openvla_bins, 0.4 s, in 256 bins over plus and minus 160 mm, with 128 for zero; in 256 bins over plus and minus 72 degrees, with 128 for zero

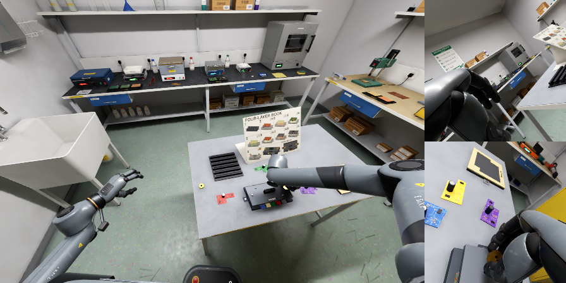R 390 237 753, 0 70 71, 98 13 -13, 16, tips 17 31 123, 25 62 124, 6 65 124, -14 43 56. L -342 186 637, 30 14 94, -35 93 -3, 46, tips 17 -15 123, 26 -78 125, 6 -78 125, -13 -40 67. Base. Head 3 45. Camera 751, 0 -71 -70

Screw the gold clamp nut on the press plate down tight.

128 128 128 127 145 145 3 128 127 129 128 128 128 128 128 128 128 128 128 128 128 128 128 128 128 123 128 128 128 128 128 128 128 128 128 128 128 128 128 128 128 128 128
